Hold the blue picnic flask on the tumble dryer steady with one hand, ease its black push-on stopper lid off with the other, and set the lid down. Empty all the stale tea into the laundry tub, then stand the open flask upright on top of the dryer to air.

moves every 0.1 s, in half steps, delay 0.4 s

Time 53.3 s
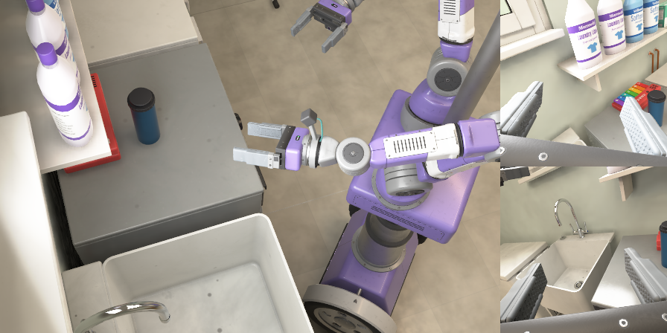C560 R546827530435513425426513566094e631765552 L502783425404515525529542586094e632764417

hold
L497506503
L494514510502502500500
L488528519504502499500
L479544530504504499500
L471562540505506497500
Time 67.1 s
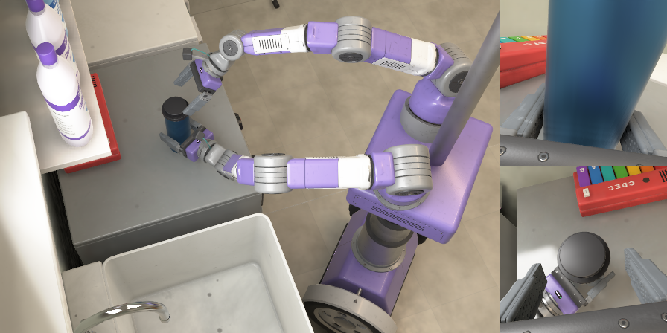C560 R458868509437575480471500596094e567806509 L450904513423511563563500577076e522840437

R496504499500500500460
R500502500
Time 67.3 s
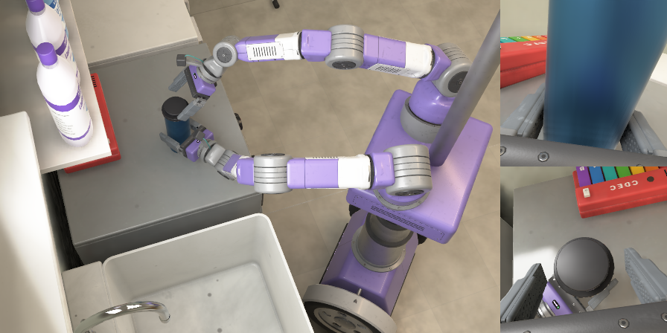C560 R456871508437575480471500596094e565812510 L450904513423511563563500577076e522840437

R500502500500500500460
R500502502500500500490
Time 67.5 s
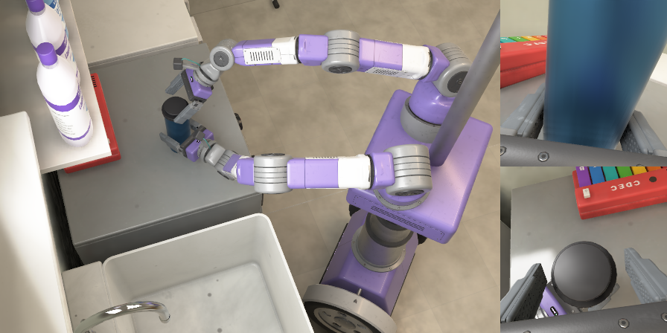C560 R454873508436575481471500596094e564814510 L450904513423511563563500577076e522840437

R500502502500500500490
R499502502500500500490
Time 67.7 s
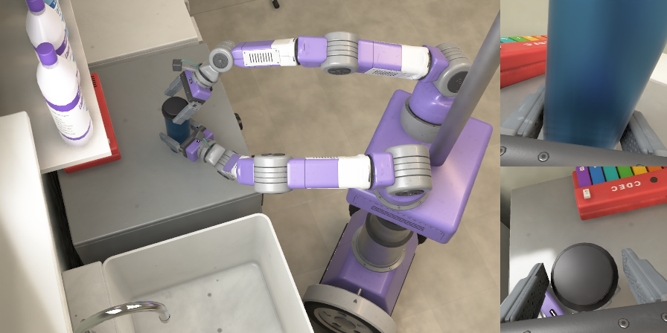C560 R454873507436575480471500596077e564814510 L450904513423511563563500577076e522840437

hold
hold
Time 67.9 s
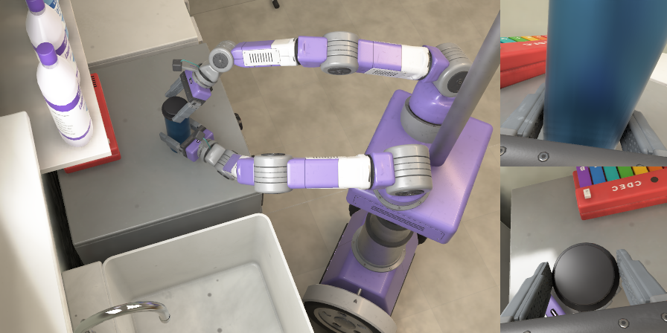C560 R454873507436575480471500596076e564814510 L450904513423511563563500577076e522840437

hold
hold
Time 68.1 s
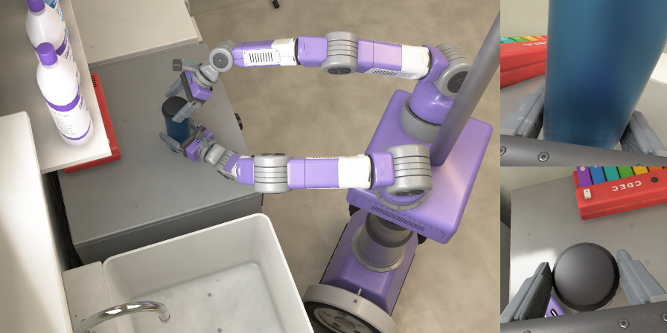C560 R454873507436575480470500596076e564814510 L450904513423511563563501577076e522840437

hold
R500500502
